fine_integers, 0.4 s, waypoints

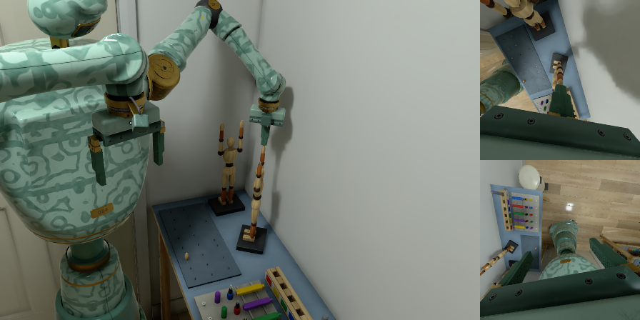R 348 -18 646, 0 1 -100, 0 -100 -1, 110. L 128 595 415, 1 -1 -100, 79 61 0, 0. Base. Camera 965 -335 1080, -61 60 -51, 67 74 7
34778,-1783,64560,-31365,-7,7,11000,12775,59547,41515,13831,28066,-22,0,0,0,0

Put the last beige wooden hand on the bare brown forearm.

34773,-1813,64536,-31363,-7,7,11000,12731,57490,42204,13645,28312,56,2400,-3,0,0
